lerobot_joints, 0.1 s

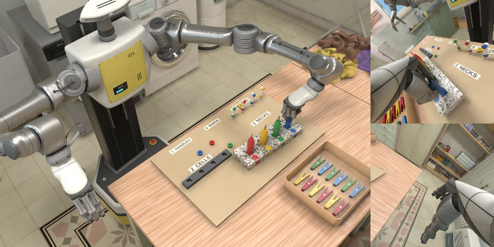R joints 47 96 -19 101 -95 81 -148, 553 -453 249, 0 0 -100, 98 -17 0, 104, tips 9 -10 133, 25 112 135, 7 113 135, -11 113 131. L joints 86 46 -66 37 126 -104 -94, 732 325 111, -2 -1 -100, 34 94 -2, 11, tips 15 -32 134, 17 -69 135, 7 -48 67, -11 -47 60. Torso joints 620. Base. Camera 1128 -572 1076, -51 45 -73, 70 71 -6
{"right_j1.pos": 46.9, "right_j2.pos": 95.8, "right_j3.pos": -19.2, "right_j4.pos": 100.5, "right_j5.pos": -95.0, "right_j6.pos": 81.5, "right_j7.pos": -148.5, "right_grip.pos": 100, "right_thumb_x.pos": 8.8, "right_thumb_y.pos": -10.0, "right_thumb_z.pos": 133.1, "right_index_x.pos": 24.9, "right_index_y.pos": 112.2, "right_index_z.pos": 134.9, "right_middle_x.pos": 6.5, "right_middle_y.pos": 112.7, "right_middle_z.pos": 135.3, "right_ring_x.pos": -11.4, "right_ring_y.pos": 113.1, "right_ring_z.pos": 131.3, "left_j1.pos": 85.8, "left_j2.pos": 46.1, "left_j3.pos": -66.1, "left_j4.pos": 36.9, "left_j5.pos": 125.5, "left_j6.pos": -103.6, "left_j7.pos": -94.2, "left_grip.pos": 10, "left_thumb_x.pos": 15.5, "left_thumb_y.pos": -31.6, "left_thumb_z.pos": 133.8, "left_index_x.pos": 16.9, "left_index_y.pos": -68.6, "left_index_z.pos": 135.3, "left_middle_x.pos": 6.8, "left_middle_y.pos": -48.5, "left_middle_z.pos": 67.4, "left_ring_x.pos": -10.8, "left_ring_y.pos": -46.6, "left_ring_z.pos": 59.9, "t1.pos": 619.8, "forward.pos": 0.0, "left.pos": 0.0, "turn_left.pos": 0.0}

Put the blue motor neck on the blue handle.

{"right_j1.pos": 46.9, "right_j2.pos": 95.8, "right_j3.pos": -19.2, "right_j4.pos": 100.5, "right_j5.pos": -95.1, "right_j6.pos": 81.5, "right_j7.pos": -148.5, "right_grip.pos": 100, "right_thumb_x.pos": 8.8, "right_thumb_y.pos": -9.9, "right_thumb_z.pos": 133.1, "right_index_x.pos": 24.9, "right_index_y.pos": 112.2, "right_index_z.pos": 134.9, "right_middle_x.pos": 6.5, "right_middle_y.pos": 112.7, "right_middle_z.pos": 135.4, "right_ring_x.pos": -11.4, "right_ring_y.pos": 113.0, "right_ring_z.pos": 131.4, "left_j1.pos": 85.4, "left_j2.pos": 46.9, "left_j3.pos": -66.2, "left_j4.pos": 38.8, "left_j5.pos": 125.9, "left_j6.pos": -103.0, "left_j7.pos": -93.4, "left_grip.pos": 0, "left_thumb_x.pos": 16.4, "left_thumb_y.pos": -44.4, "left_thumb_z.pos": 129.8, "left_index_x.pos": 18.6, "left_index_y.pos": -55.9, "left_index_z.pos": 131.6, "left_middle_x.pos": 6.8, "left_middle_y.pos": -48.5, "left_middle_z.pos": 67.4, "left_ring_x.pos": -10.8, "left_ring_y.pos": -45.9, "left_ring_z.pos": 60.1, "t1.pos": 619.8, "forward.pos": 0.0, "left.pos": 0.0, "turn_left.pos": 0.0}
